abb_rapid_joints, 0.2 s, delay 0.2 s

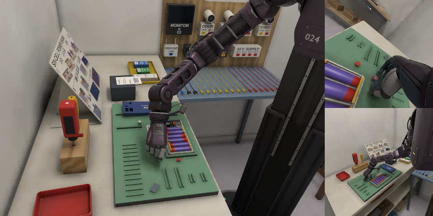R joints 7 39 -20 80 67 -48 -46, 439 -258 33, -1 0 -100, 74 67 0, 10, tips 15 23 91, 14 55 92, 5 36 62, -8 33 55, -18 33 49. Torso joints 870. Base. Camera 871 126 603, -62 -56 -55, -70 71 7
MoveAbsJ [7.2,39.4,-19.8,80.0,67.3,-48.4,-46.3], vmax, fine, tool0;
g_MoveTo 9.9;
Set_thumb [14.5,23.3,90.8];
Set_index [14.4,55.1,91.6];
Set_middle [5.4,36.5,62.4];
Set_ring [-8.1,33.4,55.2];
Set_little [-18.2,33.1,49.4];
Set_torso [870.5];
Set_base [0.0,0.0,0.0];

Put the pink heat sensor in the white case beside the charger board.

MoveAbsJ [7.2,39.0,-19.9,79.0,67.6,-47.9,-47.4], vmax, fine, tool0;
g_MoveTo 1.0;
Set_thumb [14.5,28.2,90.8];
Set_index [15.3,46.2,91.8];
Set_middle [5.4,36.4,62.7];
Set_ring [-8.4,33.7,55.0];
Set_little [-18.1,33.1,49.5];
Set_base [0.0,-0.1,0.0];
